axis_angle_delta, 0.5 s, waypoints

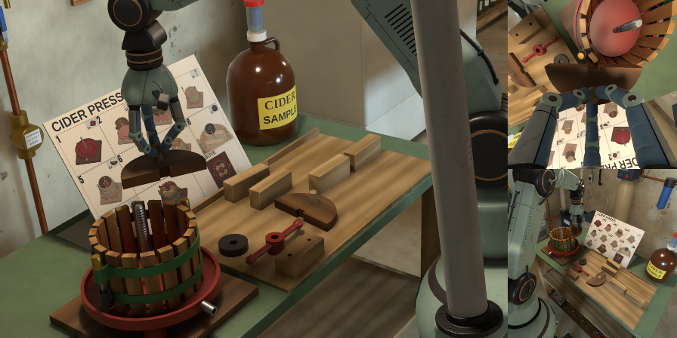R 491 194 263, 0 1 -100, 86 51 1, 10, tips 0 -11 145, 12 6 146, -13 7 145. Base. Camera -475 1050 865, 58 -67 -46, -78 -62 -8

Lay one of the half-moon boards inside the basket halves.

position: -1.0 9.1 2.2; rotation: 0.00 0.01 1.00 27.6; gripper: 0.0; thumb: 0.0 1.2 -0.6; index: -1.6 -0.8 -1.0; middle: 1.7 -0.9 -1.0
base: 0.0 0.0 0.0
